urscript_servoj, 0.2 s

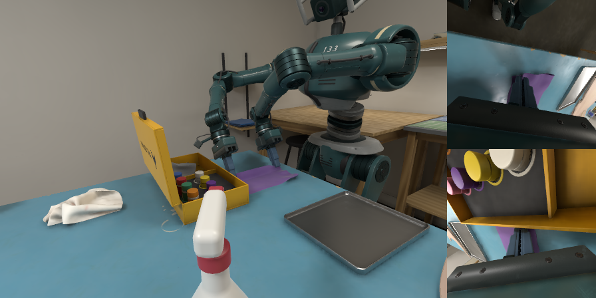R joints 83 22 -110 83 -72 42 47, 482 13 27, -2 50 -87, 5 -86 -50, 2. L joints 90 -13 -120 94 -83 89 -73, 289 -4 22, -2 51 -86, -5 86 51, 2. Torso joints 450. Base. Camera 792 668 338, -38 -88 -29, -91 41 -6
servoj([1.4570, 0.3839, -1.9185, 1.4469, -1.2565, 0.7410, 0.8130]) # right
rq_move(251) # right
servoj([1.5672, -0.2203, -2.1030, 1.6346, -1.4486, 1.5473, -1.2655]) # left
rq_move(250) # left
set_torso([0.450])
set_base([0.000, 0.000, 0.0000])

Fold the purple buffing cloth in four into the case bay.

servoj([1.4556, 0.3853, -1.9170, 1.4465, -1.2545, 0.7394, 0.8152]) # right
rq_move(254) # right
servoj([1.5676, -0.2196, -2.1031, 1.6356, -1.4482, 1.5460, -1.2654]) # left
rq_move(244) # left
